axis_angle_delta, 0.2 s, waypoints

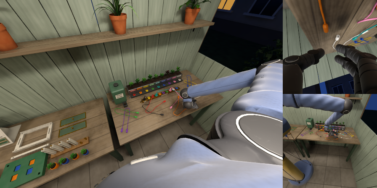R 452 -775 936, 24 -78 -58, 95 6 31, 25, tips 0 -25 177, 15 23 178, -15 23 178. Base. Camera 127 -42 1732, 61 -26 -75, -40 -92 0

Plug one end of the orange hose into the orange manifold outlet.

position: 0.0 -0.4 -1.8; rotation: -0.21 -0.66 -0.72 0.6; gripper: 2.6; thumb: 0.0 -0.1 0.0; index: 0.0 0.0 0.0; middle: 0.0 -0.1 -0.1
base: 0.0 0.1 0.0
